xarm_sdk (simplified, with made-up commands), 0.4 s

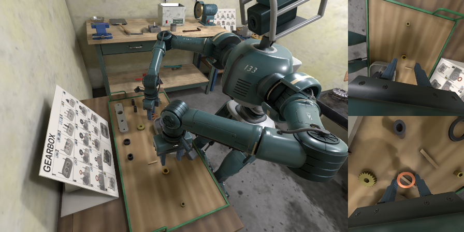R 446 -181 30, 0 0 -100, -57 -82 0, 47. L 482 203 168, 0 0 -100, 100 0 0, 46. Base. Camera 622 505 676, -31 -67 -68, -93 36 7
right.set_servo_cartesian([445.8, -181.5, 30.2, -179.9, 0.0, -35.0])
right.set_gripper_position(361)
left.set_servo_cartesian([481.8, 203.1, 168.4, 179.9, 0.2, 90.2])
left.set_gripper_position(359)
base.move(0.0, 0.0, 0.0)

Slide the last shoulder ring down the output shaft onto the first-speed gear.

right.set_servo_cartesian([445.0, -179.6, 64.0, -179.9, 0.0, -35.8])
right.set_gripper_position(284)
left.set_servo_cartesian([481.7, 203.1, 168.4, 179.8, 0.2, 90.2])
base.move(-0.1, 0.1, 0.0)
